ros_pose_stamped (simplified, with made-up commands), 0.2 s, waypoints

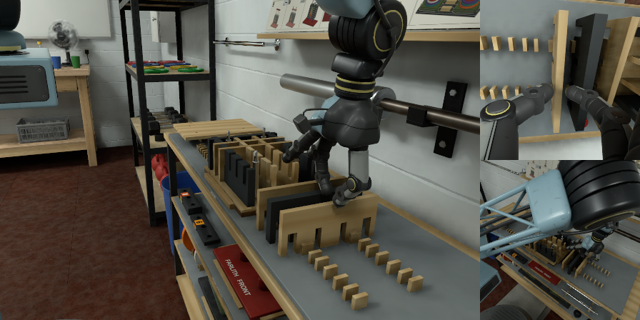R 605 -360 130, 2 14 -99, 10 99 14, 17, tips 0 -21 176, 30 123 159, 0 19 178, -30 125 157. Camera 180 -799 389, 44 83 -33, 89 -46 1
pose: {position: {x: 0.6046, y: -0.3604, z: 0.1296}, orientation: {x: 0.052, y: 0.996, z: 0.068, w: 0.006}}
gripper: {position: 0.0168}
thumb: {thumb_x: 0.0000, thumb_y: -0.0211, thumb_z: 0.1757}
index: {index_x: 0.0303, index_y: 0.1227, index_z: 0.1588}
middle: {middle_x: 0.0000, middle_y: 0.0190, middle_z: 0.1780}
ring: {ring_x: -0.0303, ring_y: 0.1247, ring_z: 0.1570}

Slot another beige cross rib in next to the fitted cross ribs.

pose: {position: {x: 0.6060, y: -0.3594, z: 0.1100}, orientation: {x: 0.054, y: 0.996, z: 0.066, w: 0.006}}
thumb: {thumb_x: 0.0000, thumb_y: -0.0213, thumb_z: 0.1759}
index: {index_x: 0.0303, index_y: 0.1249, index_z: 0.1568}
middle: {middle_x: 0.0000, middle_y: 0.0189, middle_z: 0.1781}
ring: {ring_x: -0.0303, ring_y: 0.1242, ring_z: 0.1576}
